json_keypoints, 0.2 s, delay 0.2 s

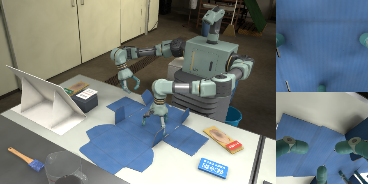R 415 -308 74, -4 42 -91, 8 91 42, 47, tips 0 -32 133, 27 16 133, -27 16 132. L 530 -29 16, 0 0 -100, 44 -90 0, 131, tips 0 74 146, 63 -37 146, -63 -37 146. Base. Camera 1427 499 803, -70 -52 -49, -61 79 4
{"right": {"points": [419.3, -358.0, 182.6, 412.0, -337.9, 59.9, 417.1, -277.6, 87.5], "thumb": [0.0, -31.5, 132.8], "index": [26.9, 15.8, 132.9], "middle": [-26.9, 15.7, 132.4]}, "left": {"points": [530.7, -29.0, 135.6, 563.3, -96.6, 15.3, 497.4, 39.4, 15.9], "thumb": [0.0, 74.0, 146.1], "index": [63.0, -37.1, 146.0], "middle": [-63.4, -37.0, 146.3]}, "base": [0.0, 0.0, 0.000]}

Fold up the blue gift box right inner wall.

{"right": {"points": [475.2, -370.0, 134.1, 473.6, -384.4, 10.4, 477.9, -318.6, 20.7], "thumb": [0.0, -31.4, 132.8], "index": [26.8, 15.8, 133.0], "middle": [-26.8, 15.7, 132.3]}, "left": {"points": [530.4, -26.9, 118.6, 559.9, -88.7, -1.1, 500.4, 33.4, -1.7], "thumb": [0.0, 70.0, 148.1], "index": [63.9, -32.1, 146.9], "middle": [-63.5, -31.1, 147.4]}}
